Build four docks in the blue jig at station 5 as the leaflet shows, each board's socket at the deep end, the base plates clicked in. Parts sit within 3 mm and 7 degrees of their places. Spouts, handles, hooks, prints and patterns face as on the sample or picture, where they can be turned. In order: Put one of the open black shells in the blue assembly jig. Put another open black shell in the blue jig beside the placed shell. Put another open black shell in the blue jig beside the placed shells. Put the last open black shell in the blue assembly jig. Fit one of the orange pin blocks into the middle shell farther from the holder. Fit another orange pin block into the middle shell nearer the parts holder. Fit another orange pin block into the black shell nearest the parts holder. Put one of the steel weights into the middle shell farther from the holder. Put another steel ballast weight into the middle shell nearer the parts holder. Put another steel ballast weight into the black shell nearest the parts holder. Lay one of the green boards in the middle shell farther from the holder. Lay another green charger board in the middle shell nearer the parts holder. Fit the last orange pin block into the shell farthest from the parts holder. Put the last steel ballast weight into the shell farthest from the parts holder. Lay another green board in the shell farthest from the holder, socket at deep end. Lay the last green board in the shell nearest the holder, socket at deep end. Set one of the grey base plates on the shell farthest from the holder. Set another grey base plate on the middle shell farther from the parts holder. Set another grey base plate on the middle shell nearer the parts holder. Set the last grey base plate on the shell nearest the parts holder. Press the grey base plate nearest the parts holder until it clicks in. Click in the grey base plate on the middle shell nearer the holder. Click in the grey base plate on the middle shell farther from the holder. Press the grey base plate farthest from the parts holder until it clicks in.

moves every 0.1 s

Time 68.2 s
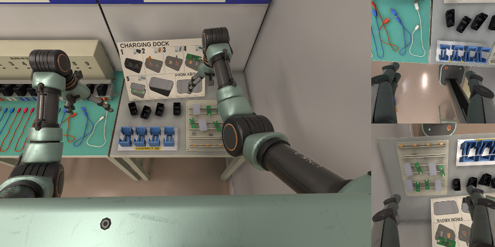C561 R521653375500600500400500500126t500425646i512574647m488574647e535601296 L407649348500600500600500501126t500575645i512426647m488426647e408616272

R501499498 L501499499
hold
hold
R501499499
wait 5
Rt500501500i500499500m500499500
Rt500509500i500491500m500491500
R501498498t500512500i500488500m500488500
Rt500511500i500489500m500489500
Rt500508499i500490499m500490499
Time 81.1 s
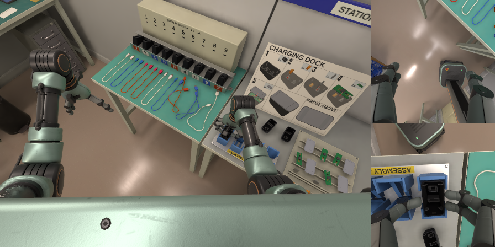C561 R547697344496600499416497555040t500471629i512528631m488528630e552624265 L407649348500600500600500501126t500575645i512426647m488426647e408616272

hold
hold
hold
hold
R501494501
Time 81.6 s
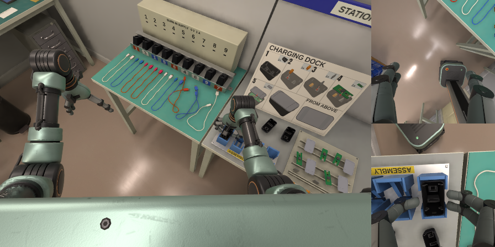C561 R547697344496600499416497555047t500467629i512531631m488531630e552624265 L407649348500600500600500501126t500575645i512426647m488426647e408616272

R503487503
R510484512503498499500
R519486522507495498500
R525491530510492496500
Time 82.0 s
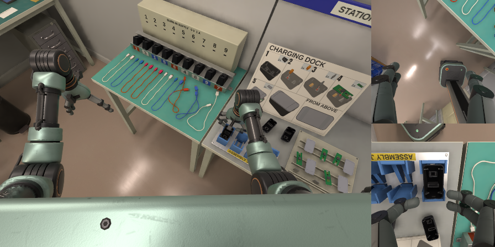C561 R553691350498600505414495551047t500467629i512531631m488531630e554624268 L407649348500600500600500501126t500575645i512426647m488426647e408616272

R526495532512490495500
R526498533514489494500
R524499530514490494500
R526500531514490493500
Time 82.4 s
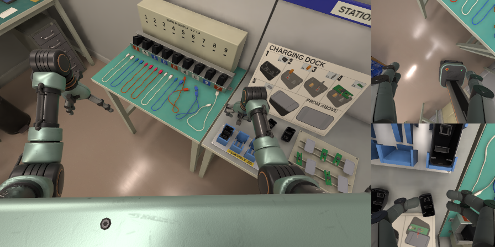C561 R563691364504597524407495537047t500467629i512531631m488531630e559622271 L407649348500600500600500501126t500575645i512426647m488426647e408616272

R527502533514490493500
R524507530511492494500
R520511526508494496500
R514512517505497497500
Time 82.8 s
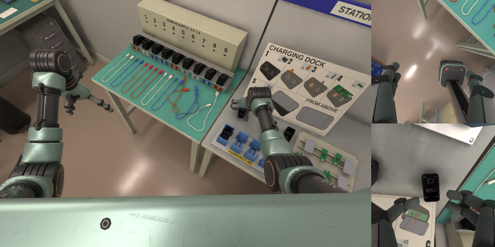C561 R572694377508593537403498526047t500467629i512531631m488531630e563619277 L407649348500600500600500501126t500575645i512426647m488426647e408616272

R507510507
R501507500
hold
hold
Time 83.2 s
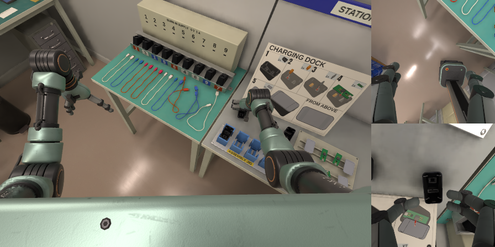C561 R573697378509592538403499526047t500467629i512531631m488531630e564618280 L407649347500600500600500501126t500575645i512426647m488426647e408616272

hold
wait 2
R500502499
R500507499
R500511498
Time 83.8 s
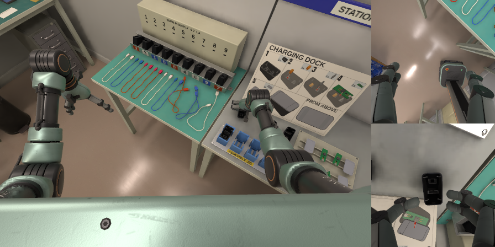C561 R573699378509592538403499526047t500467629i512531631m488531630e563617280 L407649348500600500600500501126t500575645i512426647m488426647e408616272

R500512498
R500511499
R500507500
R500504499
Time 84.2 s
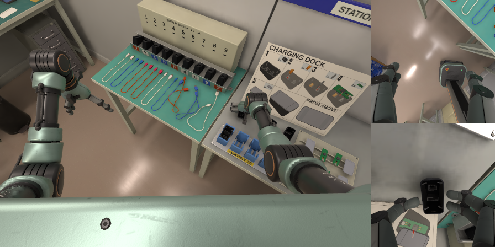C561 R573703378509592538403499526047t500467629i512531631m488531630e563616283 L407649348500600500600500501126t500575645i512426647m488426647e408616272

hold
hold
Ri500498500m500498500
Rt500509500i500490500m500490500
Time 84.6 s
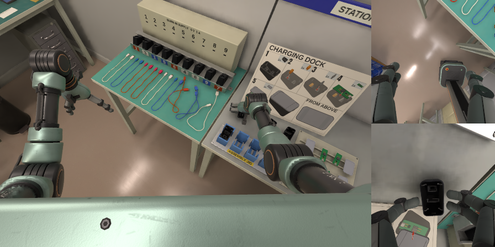C561 R573704378509592538403499526046t500467629i512531631m488531630e563615283 L407649348500600500600500501126t500575645i512426647m488426647e408616272

Rt500511500i500488500m500488500
Ri500492500m500492500
Rt500501499i500501499m500501499
Rt500502498i500501498m500501499
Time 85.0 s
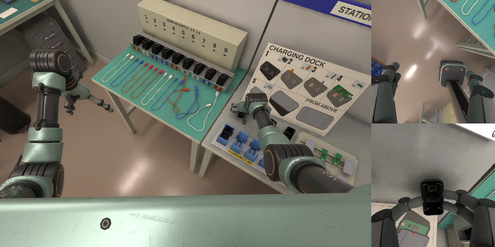C561 R573704378509592538403499526034t500473630i512525631m488525631e563615284 L407649348500600500600500501126t500575645i512426647m488426647e408616272

hold
R500493498t500503499i500498499m500498499
R500484497m500498500
R499472491499501501500
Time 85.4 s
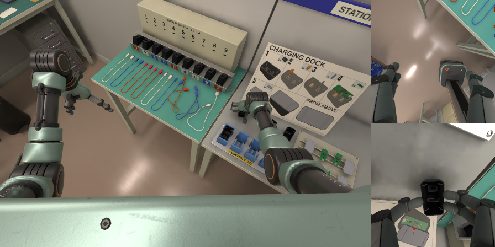C561 R573700377509592538403499526034t500474629i512525630m488525630e563617281 L407649347500600500600500501126t500575645i512426647m488426647e408616271

R497463482497502502500
R494464470493505504500
R491470459489508506500
R489480454486511507500
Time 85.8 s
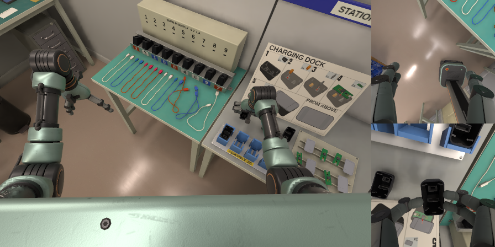C561 R570687364505596527406496534034t500474629i512525630m488525631e564623270 L407649348500600500600500501126t500575645i512426647m488426647e408616272

R489487454485512507500
R489492454485512507500
R489494452484512507500
R490496453486510505500
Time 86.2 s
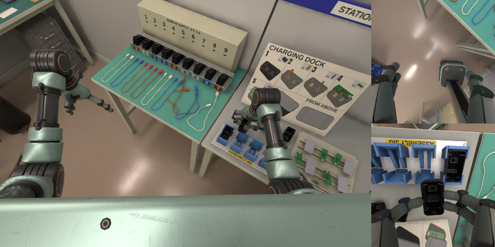C561 R565683345499600507414496550034t500474629i512525630m488525631e565625262 L407649348500600500600500501126t500575645i512426647m488426647e408616272

R491497457489508504500
R493501468493505502500
R496504482496502501500
R499505493
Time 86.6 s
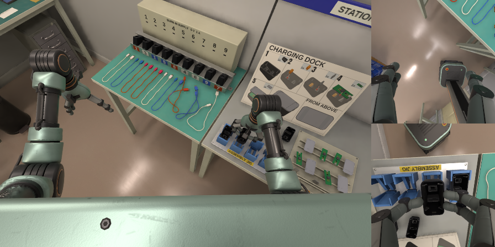C561 R562684334497600498417498555034t500474629i512525630m488525631e564627256 L407649348500600500600500501126t500575645i512426647m488426647e408616272

R500503498
hold
hold
hold
hold
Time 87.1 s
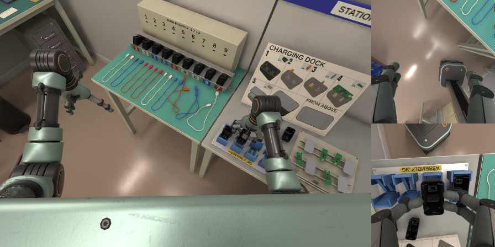C561 R562685334497600498417498555034t500474629i512525630m488525631e564627255 L407649348500600500600500501126t500575645i512426647m488426647e408616272

R500505499501500500500
R500514499502500500500
R500521499502500500500
R500524499
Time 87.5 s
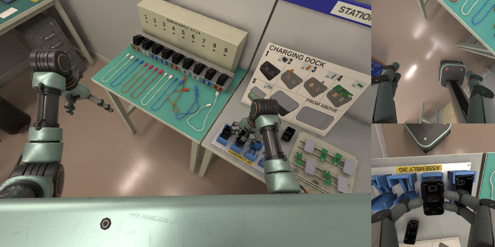C561 R562690334497600499417497555034t500474629i512525630m488525631e564627254 L407649348500600500600500501126t500575645i512426647m488426647e408616272

R500521499
R500514499
R501507499
hold
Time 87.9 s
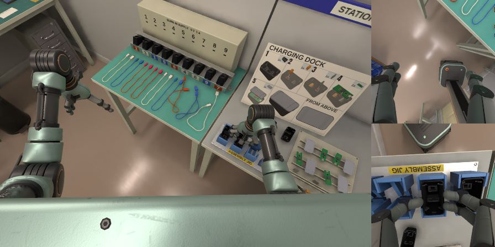C561 R562697334497600500417497555034t500474629i512525630m488525631e563627255 L407649348500600500600500501126t500575645i512426647m488426647e408616272

hold
R500499499
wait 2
Ri500498500
Rt500501500i500499500m500499500
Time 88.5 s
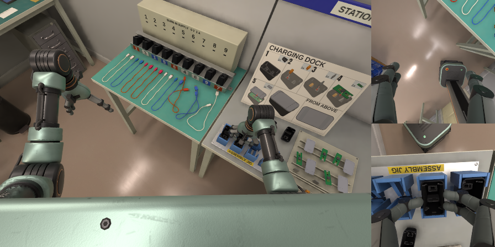C561 R562697334497600500417497555034t500474629i512525630m488525631e563627255 L407649348500600500600500501126t500575645i512426647m488426647e408616272

Rt500499500i500501500m500501500
Rt500498500i500502500m500502500
Rt500496500i500504500m500504500
Rt500494500i500505500m500506500
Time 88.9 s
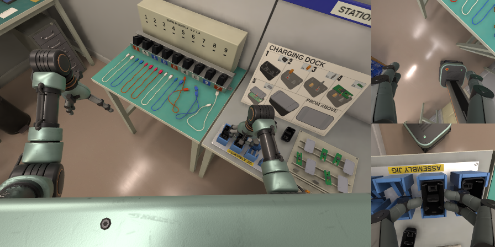C561 R562697334497600500417497555038t500472629i512527631m488527631e563627255 L407649348500600500600500501126t500575645i512426647m488426647e408616272

hold
Ri500503500
Rm500501500
R502494500
R505488501501500499500
